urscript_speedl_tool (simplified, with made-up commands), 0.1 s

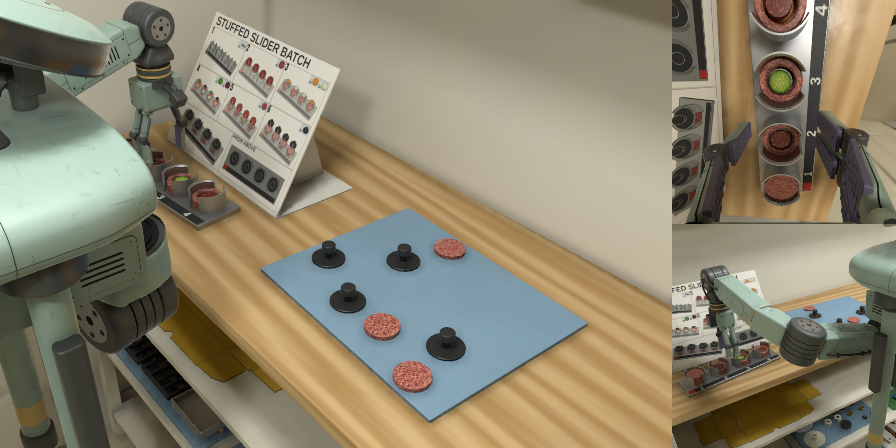R -325 669 1300, -1 100 1, -70 0 -71, 72. Base. Camera 757, 1 54 84, 100 -2 0

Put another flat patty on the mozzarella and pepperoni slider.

speedl(in_tool([0.242, 0.009, 0.000, 0.00, 0.00, 0.00]), a=5)
rq_move(102)
set_base([0.000, 0.000, 0.00])
